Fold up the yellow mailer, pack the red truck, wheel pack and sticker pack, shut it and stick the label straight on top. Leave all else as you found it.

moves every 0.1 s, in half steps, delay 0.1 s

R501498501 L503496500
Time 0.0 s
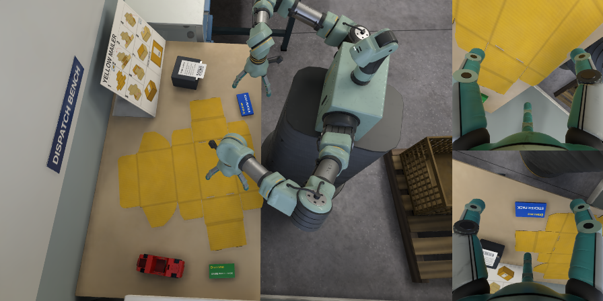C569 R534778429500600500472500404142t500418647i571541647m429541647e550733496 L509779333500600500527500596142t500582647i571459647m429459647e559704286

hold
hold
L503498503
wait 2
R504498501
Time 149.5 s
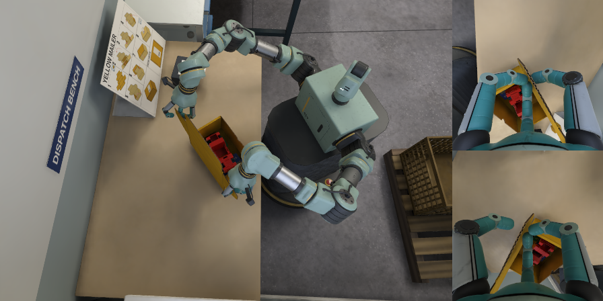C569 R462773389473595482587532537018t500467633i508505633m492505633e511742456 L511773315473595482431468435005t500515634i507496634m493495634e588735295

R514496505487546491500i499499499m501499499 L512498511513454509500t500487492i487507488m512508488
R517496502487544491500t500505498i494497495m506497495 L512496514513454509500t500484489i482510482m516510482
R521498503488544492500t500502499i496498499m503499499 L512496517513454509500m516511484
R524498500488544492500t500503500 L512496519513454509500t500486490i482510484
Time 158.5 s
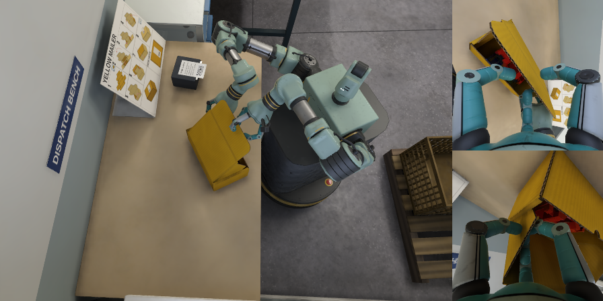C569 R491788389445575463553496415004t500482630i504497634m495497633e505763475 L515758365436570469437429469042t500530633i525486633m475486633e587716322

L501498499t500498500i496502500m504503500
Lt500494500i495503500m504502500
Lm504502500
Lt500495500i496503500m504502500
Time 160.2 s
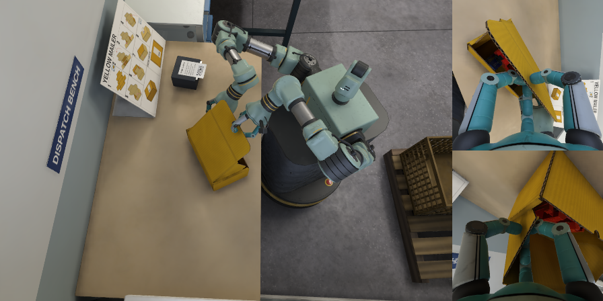C569 R491788389445575463553496415004t500482630i505497634m495497634e505763475 L515759365436570469437429470002t500513633i506496634m493496634e587717322

Rt500496500i502502499m498502499 Lt500486490i482511482m517510484
Rt500492501i508506499m492507499 Lt500486490i482511482m517510484
Rt500488503i516513499m487511498
Rt500486510i523517503m478517503
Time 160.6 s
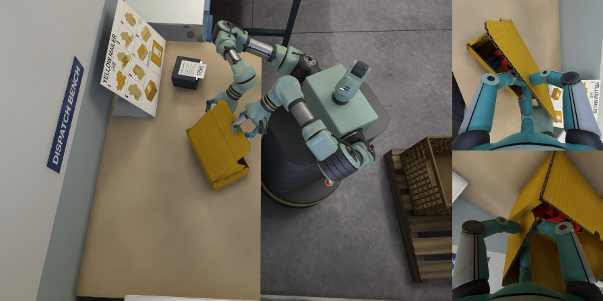C569 R491789389446575463553496415011t500477630i508500634m491500633e505763475 L514759365436570469437429469000t500511632i505496633m494496632e587717322

Rt500476515i526518513m469522514
Rt500474512i523515512m465524513
Rt500471506i524515508m460526506
Rt500476501i531520503m460524495
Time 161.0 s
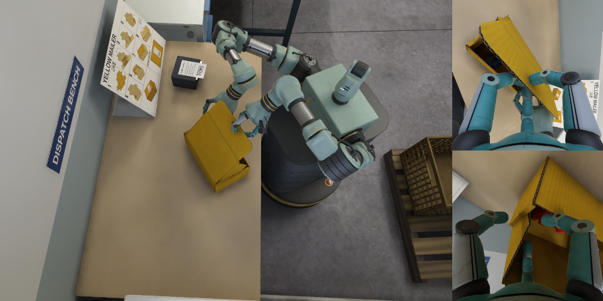C569 R491788389445575463553496415069t500451645i531517643m463522645e505763476 L514759365436570469437429469000t500511632i505496633m494496632e587717322

Rt500487500i534521500m467518492
Rt500496500i537522497m474512491
R508502500500508503500t500503500i536519493
R520496511499520507500t500505500i535517491m482506492
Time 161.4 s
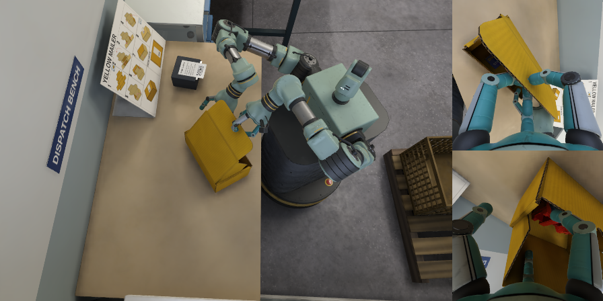C569 R491787390446576463553496415114t500430647i543528649m438539647e506763476 L515758365435569469438428469000t500511632i505496633m494496632e587717322

R543484524500526508500i535517489m485504493 Lt500486491
R565466533499524507500i536517488m488501494
R553458552500510506500i534515487m489500495
R509460576500492506500i527510488m489499495
